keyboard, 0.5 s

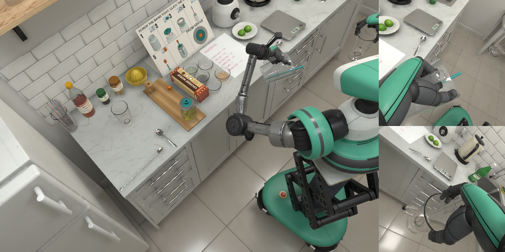R 706 1098 1084, -1 100 0, -68 -1 74, 73, tips 15 4 124, 23 93 126, 6 92 125, -10 43 56, -22 42 50. L 314 1102 967, 67 69 -27, -9 -28 -96, 0, tips 30 -30 126, 19 -32 78, 5 -34 77, -9 -31 73, -21 -34 74. Base. Camera 2229, -11 85 51, 99 12 0

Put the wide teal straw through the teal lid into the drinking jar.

R> x15 L> index 5 0 0 middle 1 -1 -1 little 0 -3 -2 B 16 15 0.0
